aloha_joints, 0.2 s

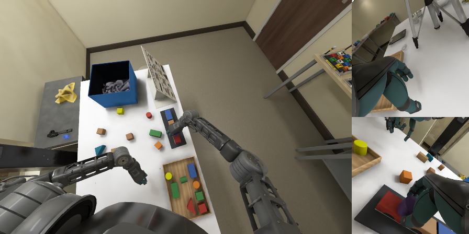R joints 45 6 -81 59 -93 63 95, 402 79 83, 0 -2 -100, -59 81 -2, 49, tips 15 14 124, 24 77 125, 6 78 125, -10 42 57. L joints -36 55 -27 127 62 -67 -96, 87 201 111, 0 -1 -100, 63 78 -1, 60, tips 15 -9 124, 24 -84 126, 6 -84 125, -10 -40 66. Torso joints 505. Base. Head 17 69. Camera 213 17 904, 35 11 -93, 30 -95 0
[-0.621, 0.957, -0.463, 2.221, 1.075, -1.165, -1.680, 0.63, 0.015, -0.009, 0.124, 0.024, -0.084, 0.126, 0.006, -0.084, 0.125, -0.010, -0.040, 0.066, 0.793, 0.100, -1.412, 1.025, -1.617, 1.106, 1.664, 0.51, 0.015, 0.014, 0.124, 0.024, 0.077, 0.125, 0.006, 0.078, 0.125, -0.010, 0.042, 0.057, 0.505, 0.000, 0.000, 0.000, 0.302, 1.199]

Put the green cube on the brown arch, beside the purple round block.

[-0.621, 0.957, -0.463, 2.221, 1.075, -1.165, -1.680, 0.63, 0.015, -0.009, 0.124, 0.024, -0.084, 0.126, 0.006, -0.084, 0.125, -0.010, -0.040, 0.066, 0.794, 0.100, -1.412, 1.025, -1.617, 1.106, 1.664, 0.55, 0.015, 0.013, 0.124, 0.023, 0.081, 0.125, 0.006, 0.081, 0.125, -0.010, 0.040, 0.063, 0.505, 0.000, 0.000, 0.000, 0.302, 1.198]
